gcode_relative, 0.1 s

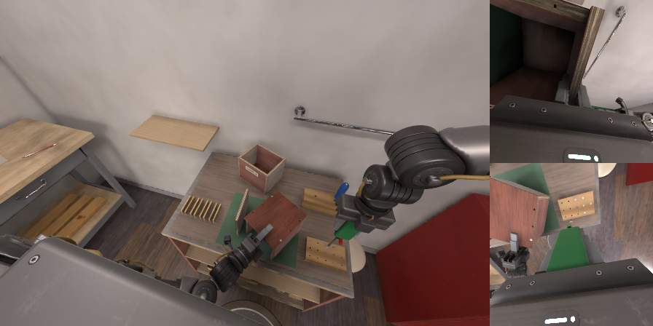R 419 -183 312, 0 1 -100, 1 -100 -1, 42. L 417 24 161, 87 -49 0, 0 0 100, 11. Base. Camera 126 24 806, 66 21 -73, 30 -95 0

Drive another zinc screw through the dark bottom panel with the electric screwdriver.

T1 G91 G1 X2.6 Y20.8 Z9.7 A0.0 B0.0 C0.0 S31.7
T2 G91 G1 X0.0 Y0.0 Z0.0 A0.0 B0.0 C0.0 S0.0
